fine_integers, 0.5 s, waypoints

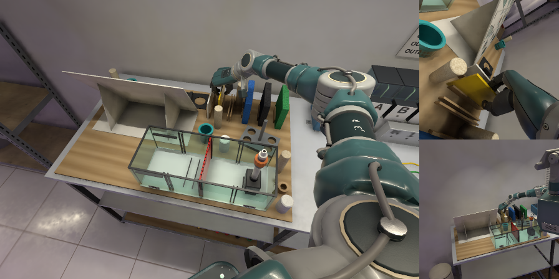R 680 -397 111, 26 -21 -94, 64 77 0, 17, tips 15 31 125, 23 63 126, 7 63 126, -10 40 66, -21 39 60. Base. Head -28 54. Camera 118 -40 703, 51 -27 -82, -47 -88 0
68041,-39715,11074,9557,26412,-1614,1724,1501,3067,12462,2327,6299,12572,659,6283,12593,-989,4018,6581,-2114,3890,5974,0,0,0,-4902,9494

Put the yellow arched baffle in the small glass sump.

68036,-39701,11076,9562,26388,-1509,57,1510,4052,12409,2337,5170,12491,661,5105,12543,-995,4024,6503,-2131,3934,5939,3,2,0,-4912,9493
